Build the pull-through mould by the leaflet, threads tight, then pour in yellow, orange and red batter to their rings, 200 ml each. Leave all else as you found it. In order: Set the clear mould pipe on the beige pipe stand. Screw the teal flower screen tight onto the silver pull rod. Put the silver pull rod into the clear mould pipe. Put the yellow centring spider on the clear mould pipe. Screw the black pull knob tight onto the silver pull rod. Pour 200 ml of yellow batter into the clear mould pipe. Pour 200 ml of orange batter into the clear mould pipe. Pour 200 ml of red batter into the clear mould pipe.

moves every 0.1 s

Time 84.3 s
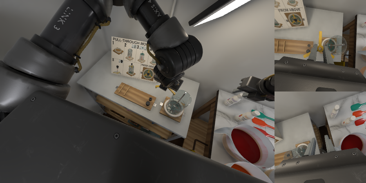C559 R625602311523591535585499447030e650516247 L545606325528587540581501442020e494509334 E521559

L537498480
L536501483
L531502486
L523501489
L512500494
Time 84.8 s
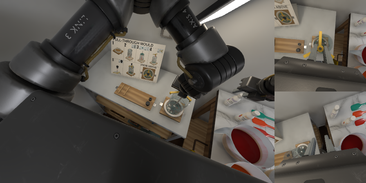C559 R625602311523591535585499447030e649516247 L562606316527588539582500442020e507510323 E521559

hold
hold
hold
hold
L500500500
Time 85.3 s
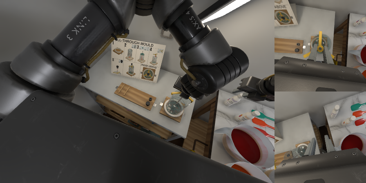C559 R625602311523591535585499447030e649516247 L563606316528588539582500442020e508511323 E521559

L500500500
hold
hold
L505500504
L510500506
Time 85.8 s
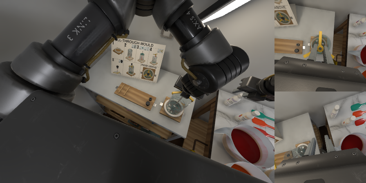C559 R625602311523591535585499447030e649516247 L564606317528588539582500442020e508511323 E521559

L513500507
L512501506
L508503504
L504505502
L501504501
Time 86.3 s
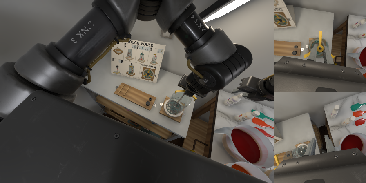C559 R625602311523591535585499447030e649516247 L569608319528588539582500442020e509513323 E521559

hold
hold
hold
L500501499
L499503499
L499505500
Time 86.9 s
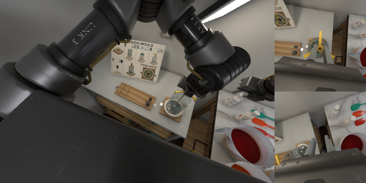C559 R625602311523591535585499447030e649516247 L569609319528588539582500442020e510514323 E521559

L500506500
L500506499
L500506499
L500505499
L500505500
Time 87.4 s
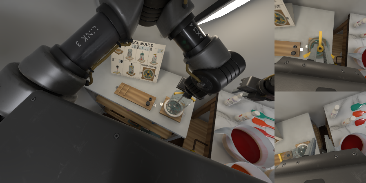C559 R625602311523591535585499447030e649516247 L569612319528588539582500442020e511516323 E521559

L500506500
L499506500
L499505500
L500505500
L500506500
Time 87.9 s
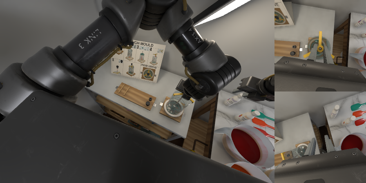C559 R625602311523591535585499447030e649516247 L569615319528588539582500442020e512519323 E521559

L500506500
L500505500
L500505500e501507502
L500506500e501509503
L500506500e501510503
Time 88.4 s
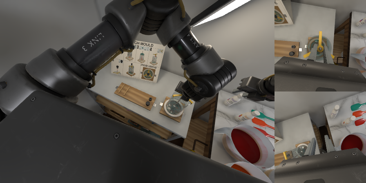C559 R625602311523591535585499447030e649516247 L569619319528588539582500442020e512522324 E521559

L500505500e500508503
L499505499e501509502
L499505500
L500506500
L500506500
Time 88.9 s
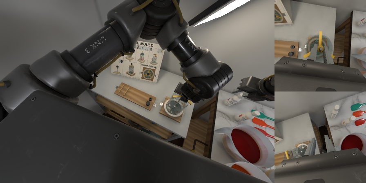C559 R625602311523591535585499447030e649516247 L569622319528588539582500442020e513526325 E521559

L500506499
L500506500
L500506500
L499505500
L499505500
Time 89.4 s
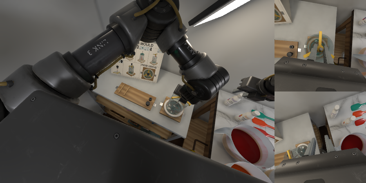C559 R625602311523591535585499447030e649516247 L569625319528588539582500442020e513529325 E521559

L500506500
L500506500
L500504499
L500500500
hold
